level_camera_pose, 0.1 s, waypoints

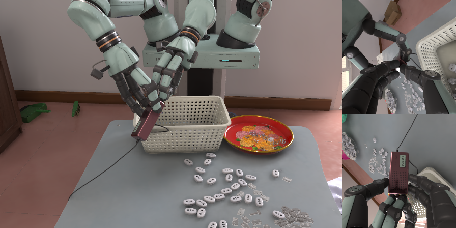R -62 384 762, 49 85 -19, -48 45 75, 43, tips 0 -35 176, 15 31 178, -15 31 178. L -33 365 796, -43 61 -67, 17 78 61, 0, tips 0 12 176, 15 -7 176, -15 -10 177. Camera 572, -1 47 88, 100 1 0
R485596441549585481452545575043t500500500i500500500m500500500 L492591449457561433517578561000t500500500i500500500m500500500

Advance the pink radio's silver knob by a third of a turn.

R486595441550584481451546574029t500530489i500476492m500477493 L492591449457561434517578560000t500496499i500499501m500503499
